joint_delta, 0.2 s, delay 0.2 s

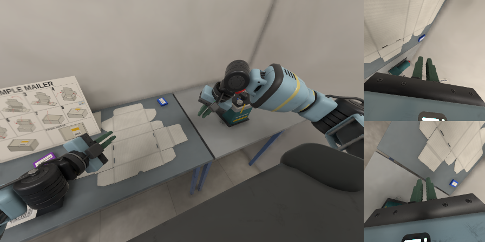R joints 86 61 -56 116 77 -80 87, 505 -262 962, 30 26 -92, 53 75 39, 10. L joints 100 53 -99 125 -2 -37 23, 539 106 953, 76 -56 -34, 53 22 82, 10. Torso joints 425. Base. Camera 178 -31 1333, 63 -27 -73, -39 -92 0

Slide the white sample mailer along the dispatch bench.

R454430494450431576633497 L327512668310177951375497 B500500500
